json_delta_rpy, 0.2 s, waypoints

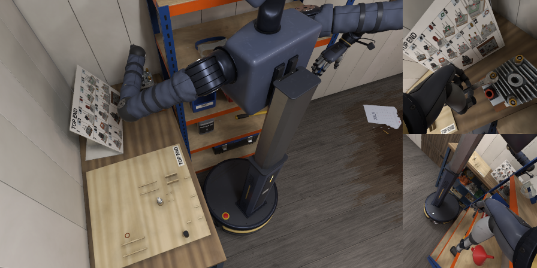R 15 -468 242, 0 0 -100, 13 99 0, 96, tips 15 -12 123, 21 106 124, 4 106 125, -13 107 122, -28 104 102. L 528 315 187, -11 -27 -96, -28 -91 29, 2, tips 18 -34 107, 19 -56 109, 6 -45 63, -10 -43 56, -22 -42 51. Base. Camera -416 558 1135, 47 -30 -83, -58 -81 -4

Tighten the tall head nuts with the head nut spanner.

{"right": {"position": {"x": 1.2, "y": 1.0, "z": 0.5}, "rotation": {"roll": 0.0, "pitch": 0.1, "yaw": 0.0}, "thumb": {"thumb_x": 0.0, "thumb_y": 0.1, "thumb_z": 0.0}, "index": {"index_x": 0.0, "index_y": -0.1, "index_z": 0.0}, "middle": {"middle_x": 0.0, "middle_y": -0.1, "middle_z": 0.0}}, "left": {"position": {"x": 3.7, "y": 6.2, "z": 0.1}, "rotation": {"roll": 0.0, "pitch": 0.0, "yaw": -1.9}, "grip": 0.00, "thumb": {"thumb_x": 1.5, "thumb_y": -7.4, "thumb_z": -5.2}, "index": {"index_x": 0.8, "index_y": 5.0, "index_z": -2.5}, "middle": {"middle_x": 0.0, "middle_y": -0.1, "middle_z": 0.0}, "ring": {"ring_x": -0.1, "ring_y": -0.2, "ring_z": -0.3}, "little": {"little_x": 0.5, "little_y": 0.5, "little_z": 0.9}}, "base": {"forward": 0.2, "left": 0.0, "turn_left": 0.0}}
